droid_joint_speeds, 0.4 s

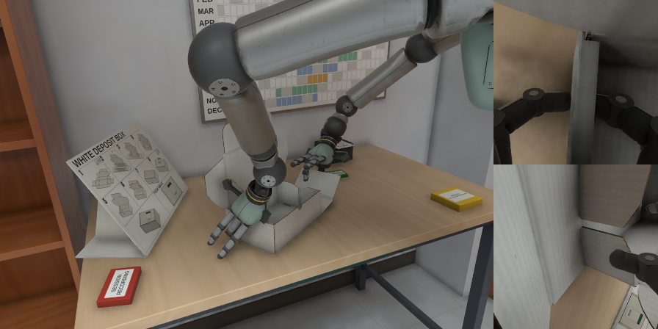R joints 67 45 -110 72 -23 37 37, 537 -176 52, 1 76 -65, 1 65 76, 62, tips 0 -44 138, 23 103 129, 0 36 135, -23 103 129. L joints 77 25 -125 90 -33 -37 -123, 584 133 20, 50 -2 -87, -2 -100 1, 4, tips 0 12 127, 23 -78 145, 0 -10 129, -23 -89 140. Torso joints 854. Base. Camera 46 733 511, 59 -72 -35, -79 -62 -6

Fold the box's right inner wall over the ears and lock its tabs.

[-0.02, -0.02, 0.00, -0.02, 0.01, 0.00, 0.00, 0.48, 0.000, 0.015, 0.009, 0.000, 0.000, 0.000, 0.000, 0.012, 0.018, 0.000, 0.000, 0.000, 0.00, 0.00, 0.00, 0.00, 0.00, 0.00, 0.00, 1.00, 0.000, 0.000, 0.000, 0.000, 0.000, 0.000, 0.000, 0.000, 0.000, 0.000, 0.000, 0.000, 0.000, 0.000, 0.000, 0.000]
